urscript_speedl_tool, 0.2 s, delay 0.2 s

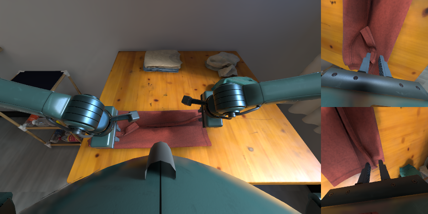R 159 415 307, 0 90 44, 0 -44 90, 24. L -153 413 223, -1 96 29, 1 29 -96, 24. Base. Head 0 50. Camera 1202, 0 77 64, 100 0 0

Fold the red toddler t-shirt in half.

speedl(in_tool([-0.011, -0.002, -0.109, 0.39, 0.00, 0.00]), a=5) # right
rq_move(198) # right
speedl(in_tool([-0.016, 0.011, -0.101, -0.38, 0.00, 0.00]), a=5) # left
rq_move(199) # left
set_base([0.000, 0.000, 0.00])
set_head([0.00, 0.00])
